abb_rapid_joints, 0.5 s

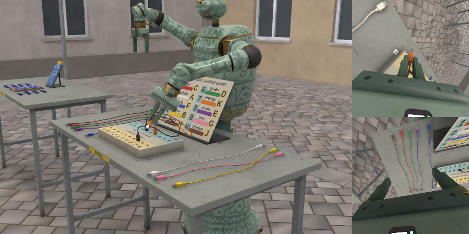R joints 132 42 -104 105 157 -115 79, 417 -187 1233, 0 0 -100, -35 94 0, 110. L joints 90 82 -97 89 102 -52 -98, 524 524 1019, 55 -6 -83, 71 -48 51, 12. Torso joints 381. Base. Camera 851 1951 1395, -28 -93 -24, -96 29 -1
T_ROB_R: MoveAbsJ [131.9,41.5,-103.7,105.5,157.1,-115.0,79.5], vmax, fine, tool0;
T_ROB_R: g_MoveTo 110.0;
T_ROB_L: MoveAbsJ [89.7,81.6,-96.5,89.2,102.2,-51.8,-98.4], vmax, fine, tool0;
T_ROB_L: g_MoveTo 12.1;
Set_torso [381.3];
Set_base [0.0,0.0,0.0];

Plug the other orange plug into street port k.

T_ROB_L: MoveAbsJ [90.6,73.2,-95.1,76.6,131.1,-71.3,-75.5], vmax, fine, tool0;
T_ROB_L: g_MoveTo 0.0;
